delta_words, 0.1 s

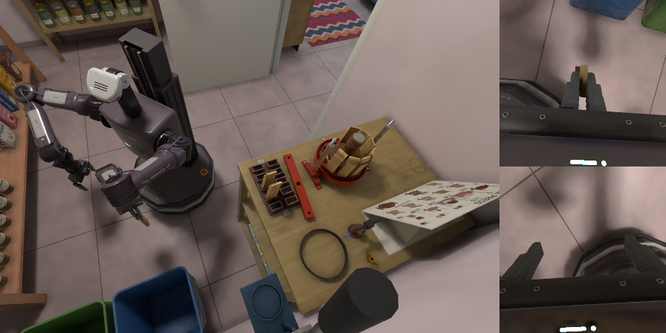R -811 1205 551, 0 100 0, 3 0 100, 110. L -484 1173 338, 24 89 -39, -85 0 -53, 8. Base. Camera 1618, 6 87 48, 100 -6 0

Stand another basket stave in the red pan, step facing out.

R up 19 near 1 tipaway 0 L up 19 tipaway 0 close 8 B500500500
